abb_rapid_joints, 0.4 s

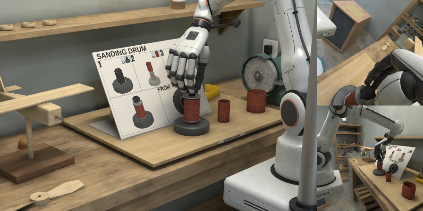R joints 18 20 91 -7 113 -167, 527 -49 180, 0 1 -100, -28 96 1, 36, tips 21 38 177, 30 95 179, 5 95 179, -18 92 173, -39 94 155. Torso joints 517. Base. Camera -655 1157 660, 71 -63 -31, -66 -75 0
MoveAbsJ [18.4,19.7,90.9,-7.0,113.4,-167.1], vmax, fine, tool0;
g_MoveTo 35.6;
Set_thumb [21.0,38.0,177.5];
Set_index [30.1,94.6,178.7];
Set_middle [5.2,95.2,179.1];
Set_ring [-18.1,92.3,172.9];
Set_little [-39.3,94.5,154.7];
Set_torso [517.4];
Set_base [0.0,0.0,0.0];

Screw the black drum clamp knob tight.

MoveAbsJ [21.4,13.1,100.4,7.2,96.9,-145.8], vmax, fine, tool0;
g_MoveTo 18.7;
Set_thumb [24.2,65.7,168.6];
Set_index [29.1,82.4,174.1];
Set_middle [5.8,88.1,175.5];
Set_ring [-18.1,91.0,172.2];
Set_little [-39.4,95.1,154.6];
